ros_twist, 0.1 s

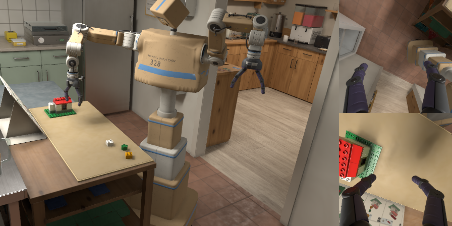R 371 -443 127, -1 -1 -100, 19 98 -1, 83, tips 0 -53 146, 0 46 147. L 300 501 383, 0 0 -100, 0 -100 0, 126, tips 0 75 146, 0 -74 147. Base. Camera 1810 653 831, -87 -31 -38, -37 93 9

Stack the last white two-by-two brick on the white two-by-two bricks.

right_twist: {linear: {x: 0.103, y: 0.221, z: -0.035}, angular: {x: 0.06, y: -0.04, z: 0.93}}
right_gripper: {position: 0.067}
right_thumb: {thumb_x: 0.000, thumb_y: 0.030, thumb_z: -0.001}
right_index: {index_x: 0.000, index_y: -0.028, index_z: -0.001}
left_twist: {linear: {x: 0.000, y: 0.000, z: 0.000}, angular: {x: 0.00, y: 0.00, z: 0.00}}
left_gripper: {position: 0.126}
left_thumb: {thumb_x: 0.000, thumb_y: 0.000, thumb_z: 0.000}
left_index: {index_x: 0.000, index_y: 0.000, index_z: 0.000}
cmd_vel: {linear: {x: 0.000, y: 0.000}, angular: {z: 0.00}}
